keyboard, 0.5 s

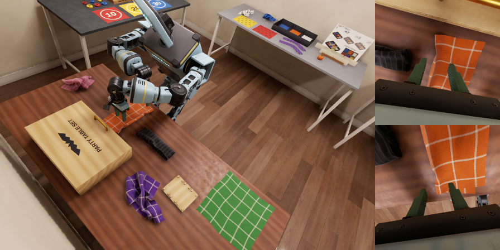R -95 902 883, 7 100 -6, -75 9 65, 46. L -208 900 745, 7 100 -6, -76 9 64, 46. Base. Camera 1005, 15 76 63, 98 -19 0

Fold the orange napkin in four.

R> d10 f45 i2 j3 L> d10 f45 s1 i2 j3
